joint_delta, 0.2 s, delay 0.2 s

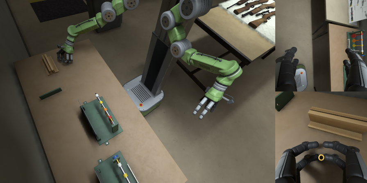R joints 29 20 26 20 57 -49 32, 652 -378 14, 65 18 -74, 26 -96 0, 9, tips 19 -13 130, 18 12 130, -18 13 132, -18 -13 131. L joints 85 -37 77 77 65 -120 139, 217 588 261, 43 27 -86, 90 -13 41, 126, tips 18 74 147, 18 -74 147, -18 -74 147, -18 74 147. Torso joints 843. Base. Camera 758 541 948, -40 -33 -86, -78 62 12

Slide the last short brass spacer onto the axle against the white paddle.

R500500500500500500500491t500506500i500492500m500500499r500499500 B500500500
